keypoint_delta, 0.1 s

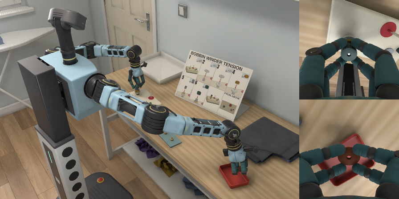R 350 970 871, 32 94 -10, -30 0 -95, 9, tips 19 -13 108, 19 13 108, -19 12 108, -19 -13 108. L -120 915 1511, 0 100 -1, 72 0 -69, 6, tips 18 11 131, 19 -11 132, -19 -11 131, -19 11 131. Base. Camera 1032, -3 56 83, 100 5 0

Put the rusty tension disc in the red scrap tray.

R500500500496500491502500509t500501499i500497499m500498498r500503499 L500500500499499500499499499t500501500i500500500m500500500r500500500 B500500500
